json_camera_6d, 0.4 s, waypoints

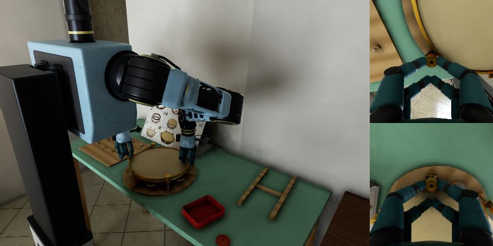R 14 169 1090, 0 92 38, -29 36 -88, 14, tips 18 -15 130, 19 15 131, -19 6 128, -19 -5 127. L -276 151 1132, 0 93 38, 58 31 -76, 13, tips 19 15 130, 19 -15 131, -19 -6 127, -19 5 127. Base. Camera 651, 0 -92 -38
{"right": {"position": [0.014, 0.169, 1.090], "rotation": [0.956, 0.112, -0.272, -0.294, 0.363, -0.884], "gripper": 0.014, "thumb": [0.018, -0.015, 0.130], "index": [0.019, 0.015, 0.131], "middle": [-0.019, 0.006, 0.128], "ring": [-0.019, -0.005, 0.127]}, "left": {"position": [-0.276, 0.151, 1.132], "rotation": [0.817, -0.220, 0.532, 0.576, 0.306, -0.758], "gripper": 0.013, "thumb": [0.019, 0.015, 0.130], "index": [0.019, -0.015, 0.131], "middle": [-0.019, -0.006, 0.127], "ring": [-0.019, 0.005, 0.127]}, "base": [0.000, 0.000, 0.000]}

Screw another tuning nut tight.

{"right": {"position": [0.021, 0.165, 1.099], "rotation": [0.525, 0.326, -0.786, -0.851, 0.204, -0.484], "gripper": 0.000, "thumb": [0.018, -0.003, 0.125], "index": [0.019, -0.005, 0.122], "middle": [-0.019, -0.003, 0.123], "ring": [-0.019, 0.004, 0.123]}, "left": {"position": [-0.280, 0.146, 1.142], "rotation": [1.000, 0.005, -0.027, -0.027, 0.380, -0.925], "gripper": 0.000, "thumb": [0.018, 0.000, 0.124], "index": [0.019, 0.009, 0.119], "middle": [-0.019, 0.007, 0.120], "ring": [-0.019, -0.008, 0.120]}, "base": [0.000, 0.000, 0.000]}
